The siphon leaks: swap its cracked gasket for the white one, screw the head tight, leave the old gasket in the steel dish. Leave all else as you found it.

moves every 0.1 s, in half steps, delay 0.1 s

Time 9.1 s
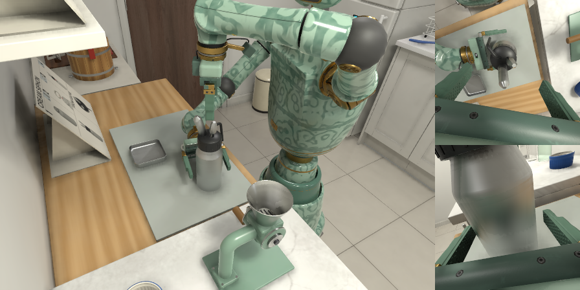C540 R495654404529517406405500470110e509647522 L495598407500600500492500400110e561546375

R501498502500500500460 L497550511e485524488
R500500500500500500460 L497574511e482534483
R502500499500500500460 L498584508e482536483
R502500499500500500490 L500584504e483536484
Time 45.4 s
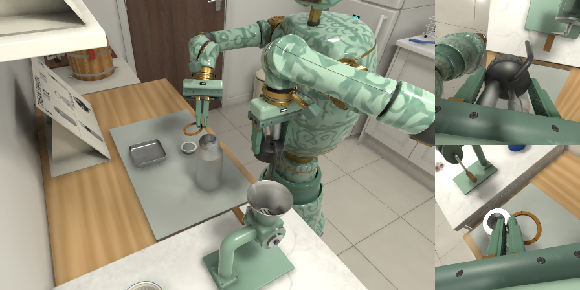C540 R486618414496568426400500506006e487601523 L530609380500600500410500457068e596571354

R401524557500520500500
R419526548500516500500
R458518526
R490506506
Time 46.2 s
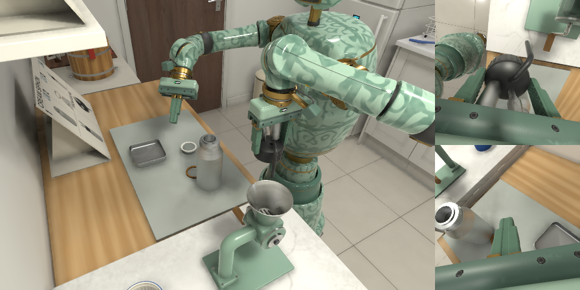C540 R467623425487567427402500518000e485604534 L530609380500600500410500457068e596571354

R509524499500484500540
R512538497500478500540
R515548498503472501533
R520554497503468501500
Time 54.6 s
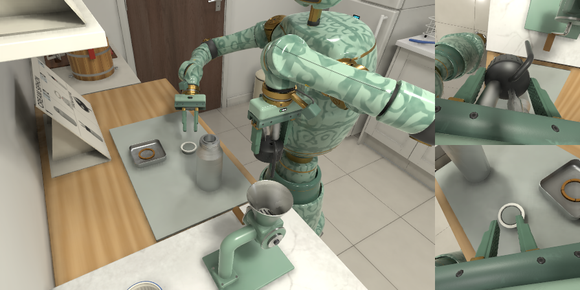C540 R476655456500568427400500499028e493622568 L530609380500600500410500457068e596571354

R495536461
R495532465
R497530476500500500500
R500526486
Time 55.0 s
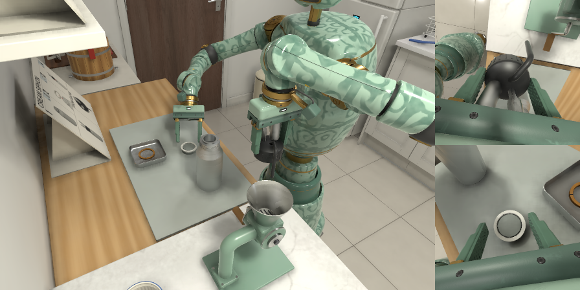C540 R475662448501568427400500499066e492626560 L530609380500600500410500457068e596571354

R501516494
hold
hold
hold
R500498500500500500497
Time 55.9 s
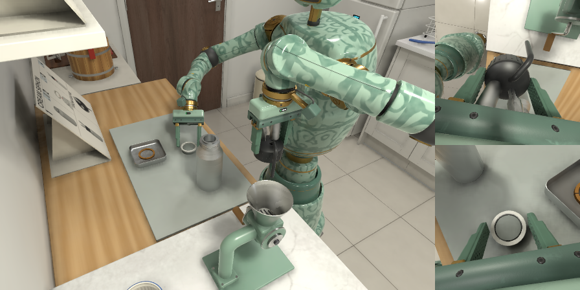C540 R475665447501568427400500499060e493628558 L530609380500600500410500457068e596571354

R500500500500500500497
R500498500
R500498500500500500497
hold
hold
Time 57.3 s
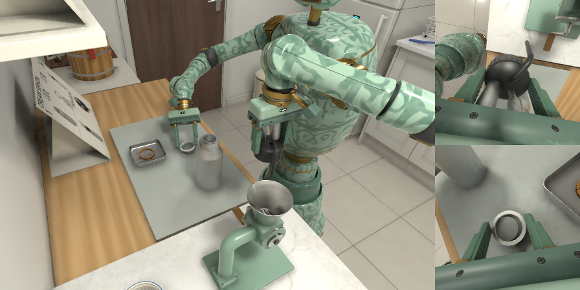C540 R473664447511567427401515499055e492628556 L530609380500600500410500457068e596571354

R500498500500500500497
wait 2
R501500502500500500507
hold
R501498502500500500507
hold
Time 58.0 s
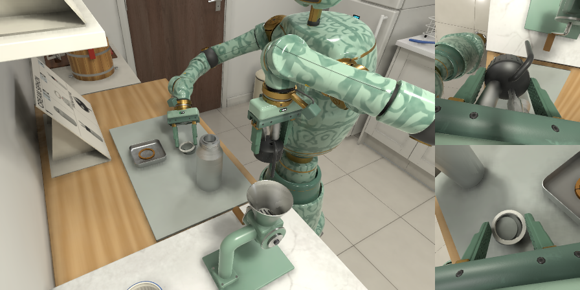C540 R473664447512567427401516499055e492628556 L530609380500600500410500457068e596571354

R500498500500500500510
R500500500500500500507
R503500501499500503500
R503494501499500510500
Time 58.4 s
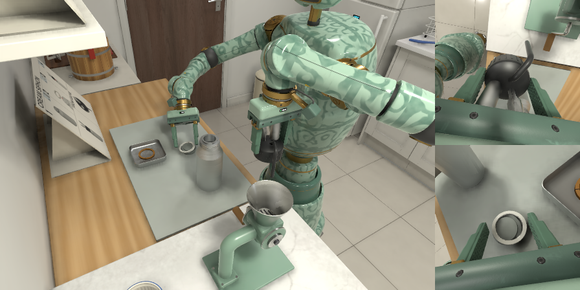C540 R473664447512567427401516499062e492628556 L530609380500600500410500457068e596571354

R506490501501500516500
R513486502501500521500
R522490501500500519500
R529500501498500513500
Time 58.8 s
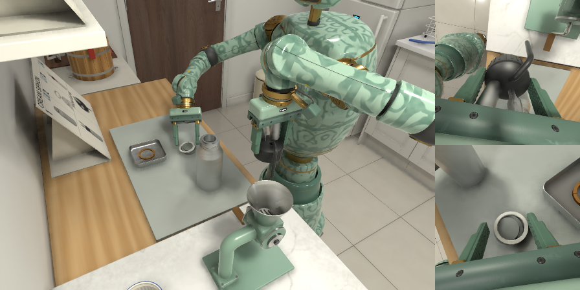C540 R474662447505568427400506499062e492626557 L530609380500600500410500457068e596571354

R531510500
R522510501
hold
hold
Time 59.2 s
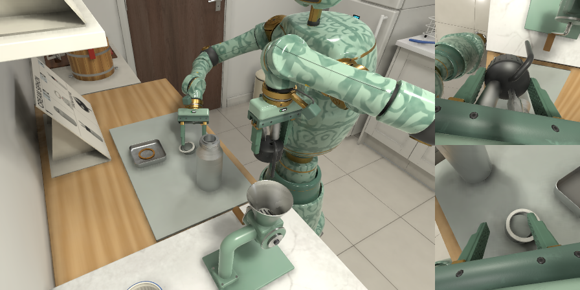C540 R479663447501568426400500499062e493628559 L530609380500600500410500457068e596571354

hold
R500500500500500500460
R500500500500500500460
R500498500500500500460
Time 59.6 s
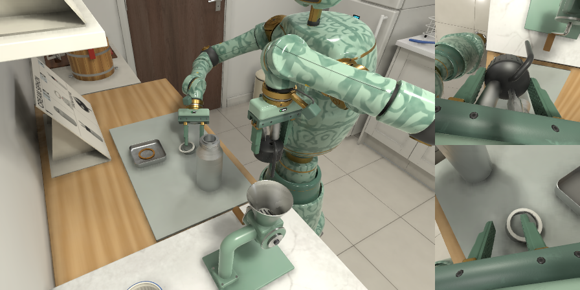C540 R479664447501568426400500499027e493628559 L530609380500600500410500457068e596571354

R501498502500500500478
hold
hold
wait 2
R500474500
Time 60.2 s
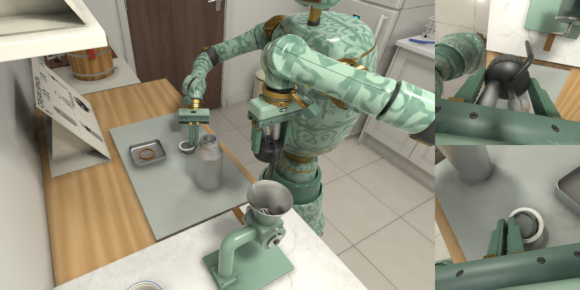C540 R480664447501568426400500499005e493628559 L530609380500600500410500457068e596571354

R502448496
R508426483
R517412471
R519406462
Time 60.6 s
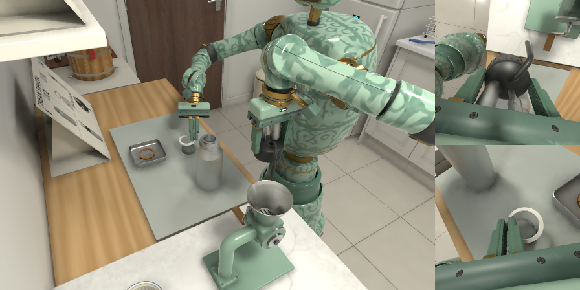C540 R480654446501568426400500499005e491624558 L530609380500600500410500457068e596571354

R521406459
R521406459
R522408456
R528414450
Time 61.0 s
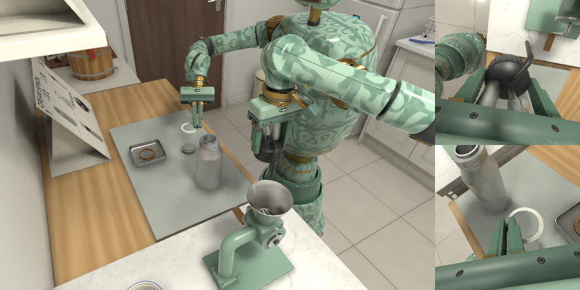C540 R485635437501568427400500499005e486613549 L530609380500600500410500457068e596571354

R531420441
R537438430
R541458423
R544480419
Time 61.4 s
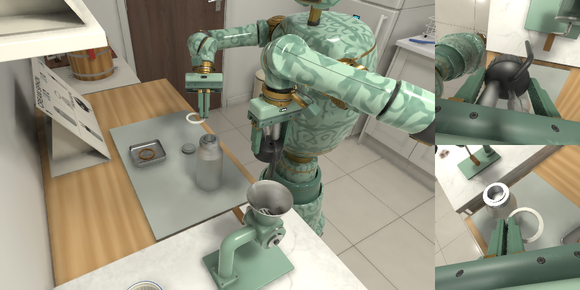C540 R491619425501568427400500499005e485603535 L530609380500600500410500457068e596570354

R541494423
R535500438
R524500459
R512500481
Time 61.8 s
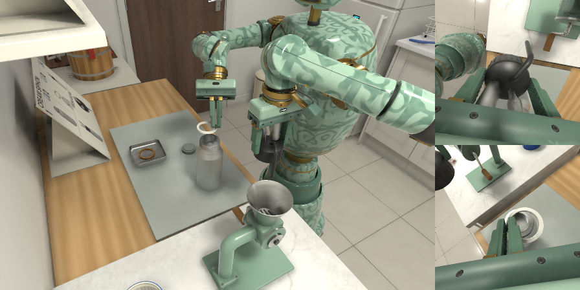C540 R500616409501568427400501499005e489599519 L530609380500600500410500457068e596571354

hold
hold
hold
R500508500503500493500
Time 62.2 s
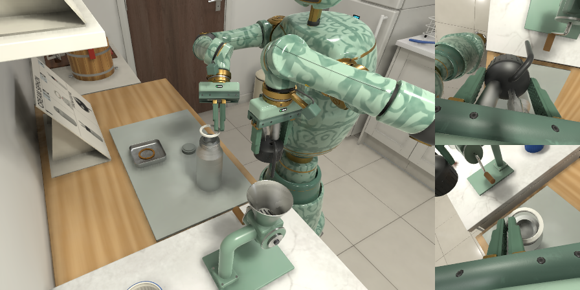C540 R501616406501568426400500499005e490599516 L530609380500600500410500457068e596571354

R498518501506500487500
R498520501506500487500
R498518501505500490500
R501516502
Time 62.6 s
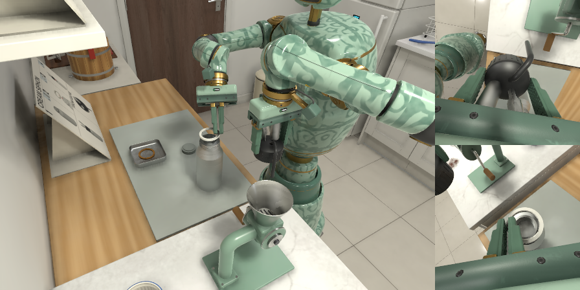C540 R501619406506570429400507499005e490601515 L530609380500600500410500457068e596571354

R503514501
R503506501500500500500
hold
R501498502
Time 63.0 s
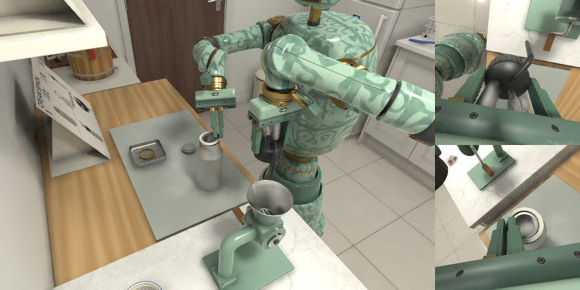C540 R501622406508571430401510499005e490602515 L530609380500600500410500457068e596571354

hold
R501500502500500500515
hold
hold
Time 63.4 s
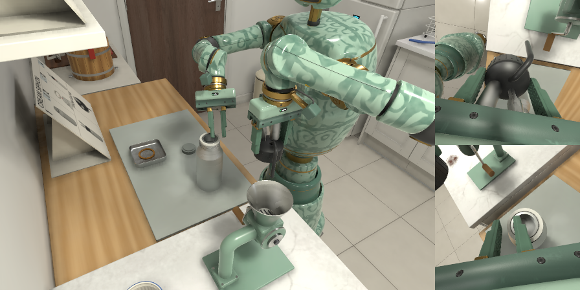C540 R501622406508571430401510499020e490602515 L530609380500600500410500457068e596571354

hold
R500496500
R500484500
R501474502
R501480502
hold
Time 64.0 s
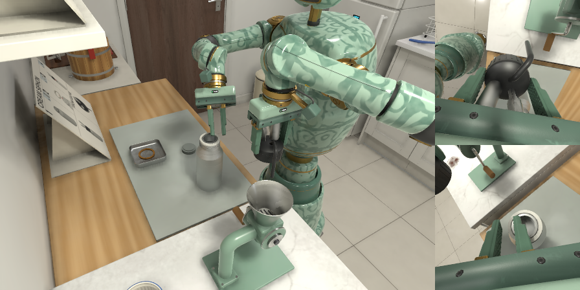C540 R501620406508571430401510499020e490601515 L530609380500600500410500457068e596571354

hold
hold
R486496508497500507540
R470494516491500512540
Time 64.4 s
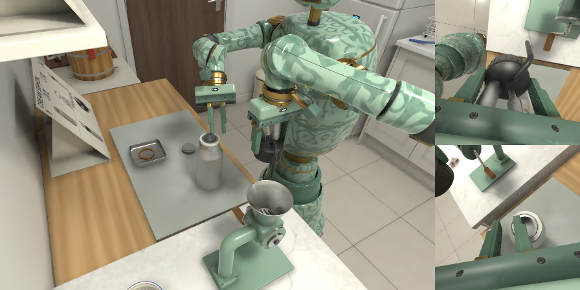C540 R501619406508571430400510499020e490600515 L530609380500600500410500457068e596571354

R465494519490500514540
R471498518490500511540
R484514512489496505540
R494534506484492501519 L499498503
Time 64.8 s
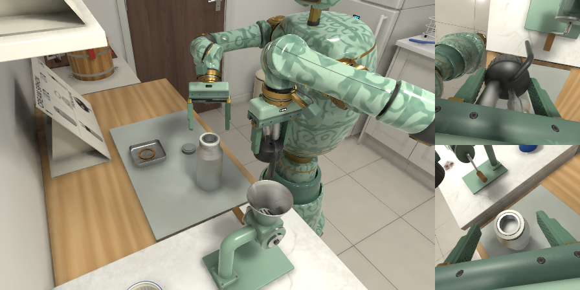C540 R494619410502565424400501498101e488603522 L530609380500600500410500457068e596571354

R500552504477488498500 L487496513500494500500
R499564506472486496500 L469496526500488500500
R499572503468486494500 L450496541500480500500
R503574498468484494500 L436494552498474501500
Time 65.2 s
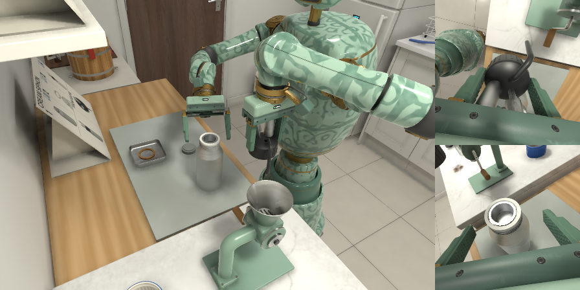C540 R493630411510552415401502489110e489616527 L525609384501600500412500452068e592568355

R505572490469484496500 L428492559498472501500
R508568483471484495500 L426492563501472502500e416468531
R508564479471486495500 L425494561501470502500
R507560477472488496500 L425494561501470502500
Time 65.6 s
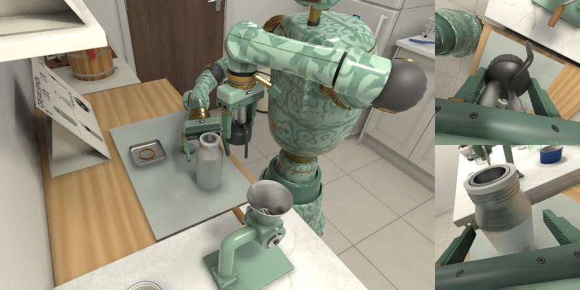C540 R494645408523532408403502477110e497635530 L510608396501600499424501435068e576558361

R507546481477490498500 L432494557499472503500
R507532489485492498500 L440494551499476503500
R506514494 L455494537499482503500
R503504498 L470496523501488502500
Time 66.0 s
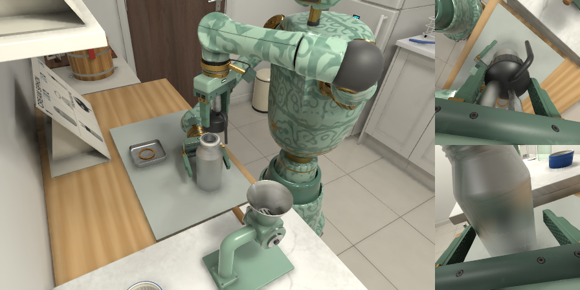C540 R495655405530517406405501470110e507645524 L497607408501600499438500422068e560554370

R500498500499500503500 L486496511
hold
hold
hold
R503500501500500500460 L502520499e496518490
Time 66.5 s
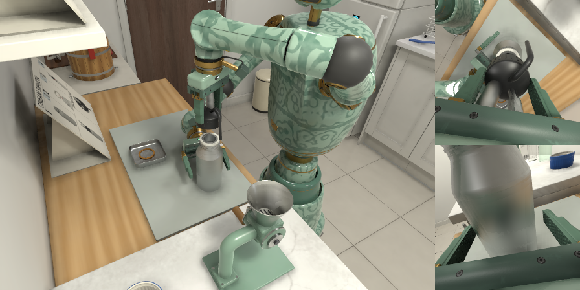C540 R495654404530517406405500470110e508646523 L494607410500600500440500420068e556553373

R503500501500500500460 L503544501
R503500501500500500460 L503554501
R501498502500500500490 L500550500
R501498502500500500490 L503542501
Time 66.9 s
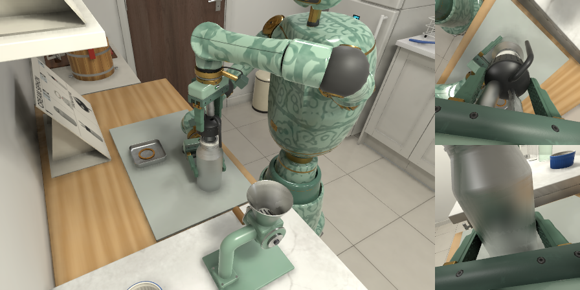C540 R495655404530517406405500470078e507646523 L494615410500600500440500420068e555557371

R501498502500500500490 L503532501
L501524502
L501520502
L501512502
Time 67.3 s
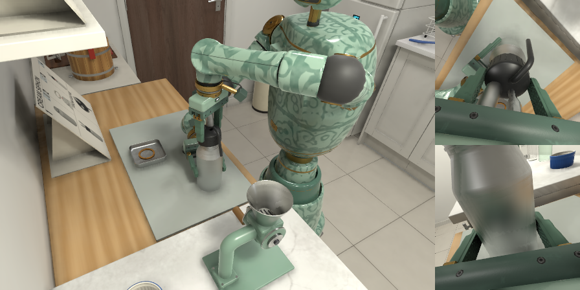C540 R495655405530517406405500470078e507646523 L494622410500600500440500420069e554560369

hold
hold
L500508500500516500500
L500508500500534500500e498508497
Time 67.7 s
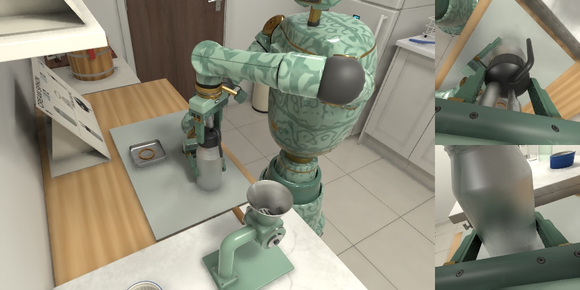C540 R495655405530517406405500470078e507646523 L494623410500600500441500420068e554560369

L500508500500554500500e498508497
L500508500500572500500e497504499
L500506500500592500500e498500501
L499502498498604501500
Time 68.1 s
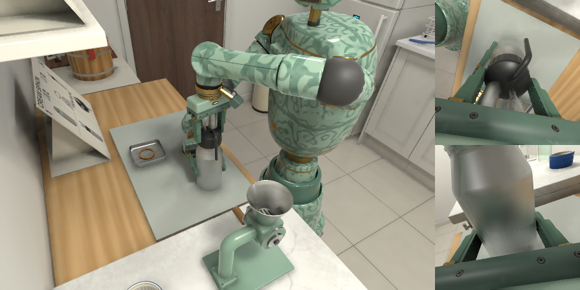C540 R495654405530517406405500470078e508646523 L494624410500600501416501446069e554561369

L497502499498612501500
L494502499498614501500e498496504
L494502499499614503500
L496502500500614504500e502500499
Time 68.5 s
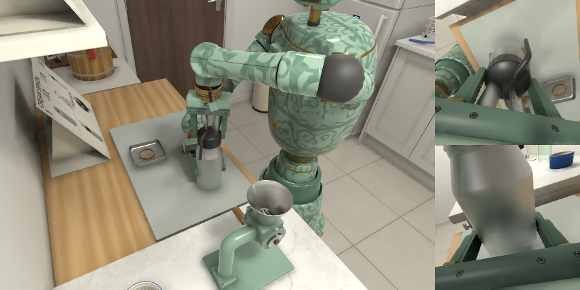C540 R495655405530517406405500470078e508646523 L494624410502600500402502521068e553560370

L496502500500614504500
L496500500500614504500e502500499
L494500501500614504500
L495500503500606504500e502504496
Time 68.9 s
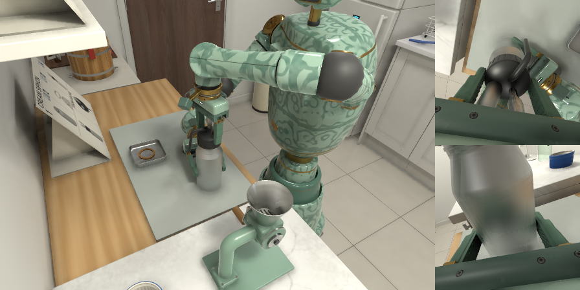C540 R495655405530517406405500470078e507646523 L494624410502600500458501591068e553559371

L495500503503568505500
L496500500503528505500
hold
hold
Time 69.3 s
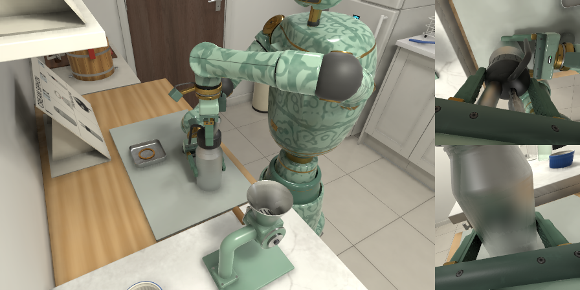C540 R495655405530517406405500470078e507646523 L494624410502600499498501600068e553559370

L495502503500500504540
L495502503500500504540
L497502502502500503534
hold
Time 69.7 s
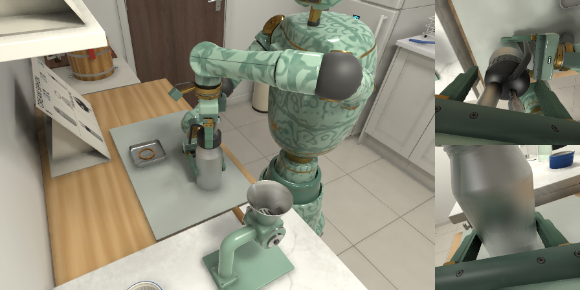C540 R495654405530517406405500470078e507646523 L493624410501600499498501600108e553559370

L500500500
L501484502
L501468502501498502500
L503456501501486502500
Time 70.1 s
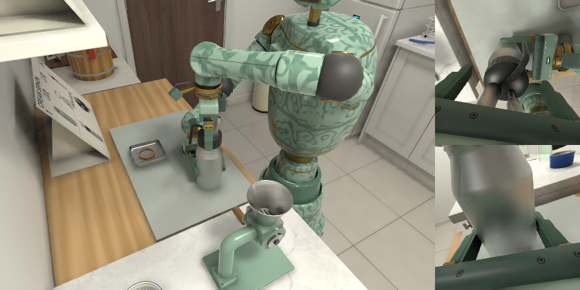C540 R495655405530518406405500470078e507646523 L493623410500600500498500600110e554559370

L504460500500470500500
L502474499500438500500
L503490501500408500500e500500500
L501498502500394500500e497504499
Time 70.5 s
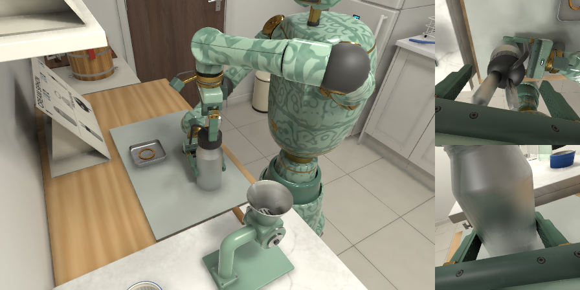C540 R495655405530518406405500470078e507646523 L493616410500600500474500597110e555555371

L501500502500392500500
L500498500500392500500e499502498
L503498501498392501500
R502498499 L503500501498392501500
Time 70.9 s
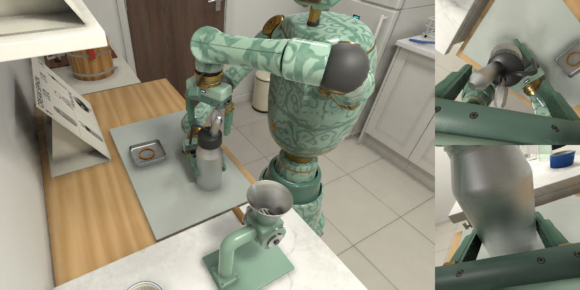C540 R495655405530518406405500470078e507646523 L493615410500600500413500550110e555556371

L501500502500392500500e499504498
L500500500501390502500
L502500499498390501500e501504497
L503498501498392501500
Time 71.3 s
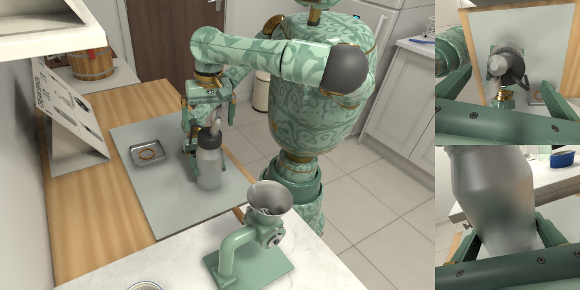C540 R495655405530518406405500470078e507646523 L493616410500600500404500472110e555556371

L501498502500392500500
L501498502501392502500e501504497
L500500500498392501500
L502500499498392501500e499504498
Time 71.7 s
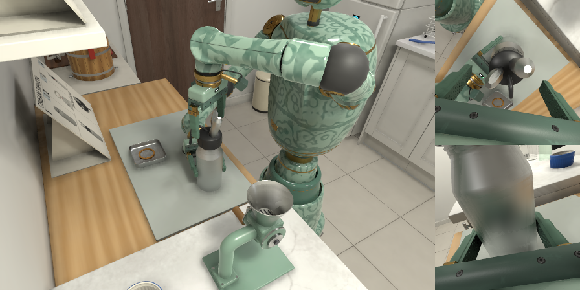C540 R495655405530518406405500470078e507646523 L493615410500600500453500412110e555556371

L501498502500392500500
L501500502501392502500e500506496
L500500500498390501500
L503500501500390500500e500508496
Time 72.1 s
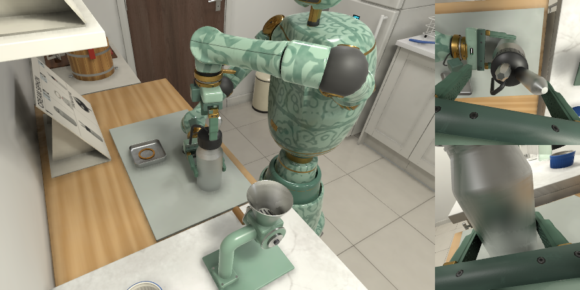C540 R495655405530518406405500470078e507646523 L493615410500600500530500404110e555557371

L503498501500392500500
L502498499500392500500
L500498500498392501500e499504498
L501498502498392501500
